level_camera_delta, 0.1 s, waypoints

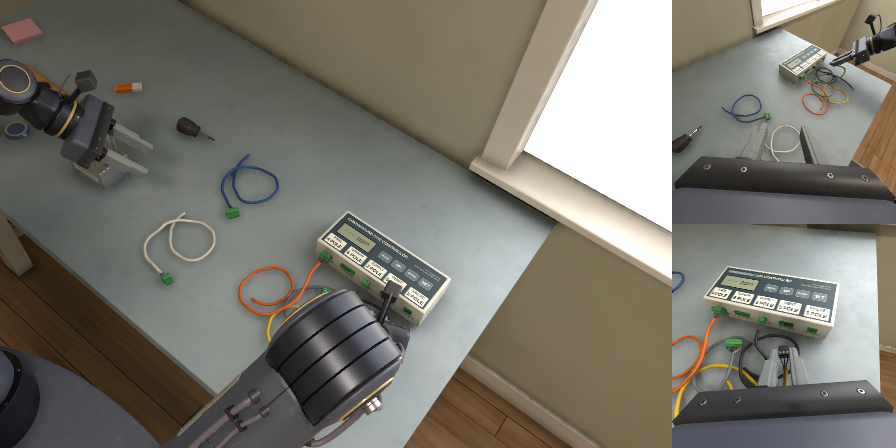R 158 906 483, 19 72 66, 96 1 -29, 15. L -264 752 689, 77 64 3, 3 0 -100, 46. Camera 969, 8 79 60, 100 -9 0

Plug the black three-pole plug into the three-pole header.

R530505500500516500486 L499500501
